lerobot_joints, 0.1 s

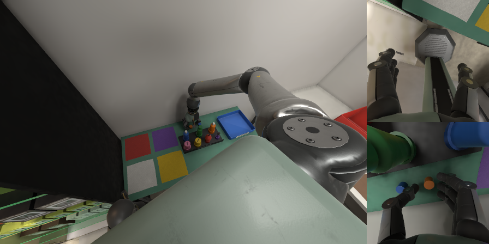R joints 66 49 -102 76 -57 -8 49, 510 -376 34, 1 0 -100, 39 92 0, 37, tips 0 -28 145, 23 26 146, 0 27 147, -23 27 146. L joints -15 31 -54 134 27 -101 123, 211 105 102, 0 0 -100, 0 -100 0, 126, tips 0 76 145, 23 -74 147, 0 -74 147, -23 -74 147. Torso joints 870. Base. Camera 108 -47 806, 48 -32 -82, -55 -83 0
{"right_j1.pos": 66.4, "right_j2.pos": 48.9, "right_j3.pos": -101.7, "right_j4.pos": 75.8, "right_j5.pos": -57.4, "right_j6.pos": -8.2, "right_j7.pos": 49.4, "right_grip.pos": 30, "right_thumb_x.pos": 0.0, "right_thumb_y.pos": -28.2, "right_thumb_z.pos": 145.0, "right_index_x.pos": 23.0, "right_index_y.pos": 26.4, "right_index_z.pos": 146.2, "right_middle_x.pos": 0.0, "right_middle_y.pos": 26.7, "right_middle_z.pos": 146.8, "right_ring_x.pos": -23.0, "right_ring_y.pos": 27.3, "right_ring_z.pos": 146.4, "left_j1.pos": -15.1, "left_j2.pos": 31.5, "left_j3.pos": -54.0, "left_j4.pos": 134.2, "left_j5.pos": 27.2, "left_j6.pos": -101.0, "left_j7.pos": 123.0, "left_grip.pos": 100, "left_thumb_x.pos": 0.0, "left_thumb_y.pos": 75.8, "left_thumb_z.pos": 144.9, "left_index_x.pos": 23.0, "left_index_y.pos": -74.1, "left_index_z.pos": 146.5, "left_middle_x.pos": 0.0, "left_middle_y.pos": -74.1, "left_middle_z.pos": 146.5, "left_ring_x.pos": -23.0, "left_ring_y.pos": -74.1, "left_ring_z.pos": 146.5, "t1.pos": 869.7, "forward.pos": 0.0, "left.pos": 0.0, "turn_left.pos": 0.0}

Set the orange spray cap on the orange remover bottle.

{"right_j1.pos": 65.3, "right_j2.pos": 48.1, "right_j3.pos": -101.8, "right_j4.pos": 74.3, "right_j5.pos": -56.2, "right_j6.pos": -8.1, "right_j7.pos": 48.8, "right_grip.pos": 30, "right_thumb_x.pos": 0.0, "right_thumb_y.pos": -28.4, "right_thumb_z.pos": 144.9, "right_index_x.pos": 23.0, "right_index_y.pos": 26.5, "right_index_z.pos": 146.1, "right_middle_x.pos": 0.0, "right_middle_y.pos": 26.9, "right_middle_z.pos": 146.8, "right_ring_x.pos": -23.0, "right_ring_y.pos": 27.4, "right_ring_z.pos": 146.3, "left_j1.pos": -15.1, "left_j2.pos": 31.5, "left_j3.pos": -54.0, "left_j4.pos": 134.2, "left_j5.pos": 27.2, "left_j6.pos": -101.0, "left_j7.pos": 123.0, "left_grip.pos": 100, "left_thumb_x.pos": 0.0, "left_thumb_y.pos": 75.8, "left_thumb_z.pos": 144.8, "left_index_x.pos": 23.0, "left_index_y.pos": -74.1, "left_index_z.pos": 146.5, "left_middle_x.pos": 0.0, "left_middle_y.pos": -74.1, "left_middle_z.pos": 146.5, "left_ring_x.pos": -23.0, "left_ring_y.pos": -74.1, "left_ring_z.pos": 146.5, "t1.pos": 869.7, "forward.pos": 0.0, "left.pos": 0.0, "turn_left.pos": 0.0}
